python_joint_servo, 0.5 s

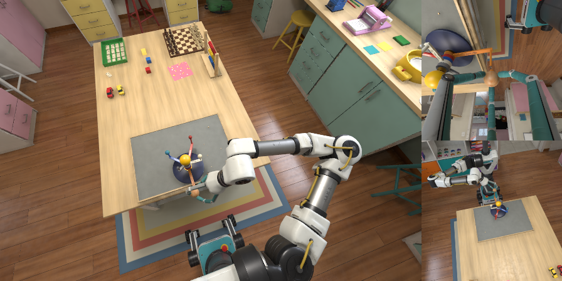R joints 118 56 -88 134 -74 61 117, 385 7 168, 7 55 -83, -80 53 29, 34, tips 0 -23 199, 19 12 199, -21 12 199. Torso joints 156. Base. Camera 261 -26 927, 40 -13 -91, -31 -95 -1
arm.servo_j([2.060, 0.975, -1.536, 2.344, -1.289, 1.057, 2.036])
arm.gripper.move(0.034)
arm.move_thumb(0.000, -0.023, 0.199)
arm.move_index(0.019, 0.012, 0.199)
arm.move_middle(-0.021, 0.012, 0.199)
torso.move(0.156)
base.move(0.000, 0.000, 0.000)

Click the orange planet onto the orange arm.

arm.servo_j([2.036, 0.993, -1.547, 2.362, -1.327, 1.035, 2.031])
arm.gripper.move(0.020)
arm.move_thumb(0.000, -0.008, 0.194)
arm.move_index(-0.002, 0.000, 0.191)
arm.move_middle(0.000, 0.000, 0.192)
